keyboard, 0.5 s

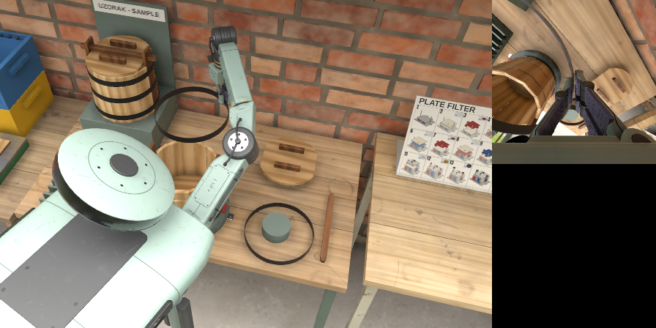R -45 1103 1270, -1 100 0, 83 1 56, 3. Base. Camera 1423, 2 75 66, 100 -3 0

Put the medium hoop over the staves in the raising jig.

> a50 r1 s86 q23 x3
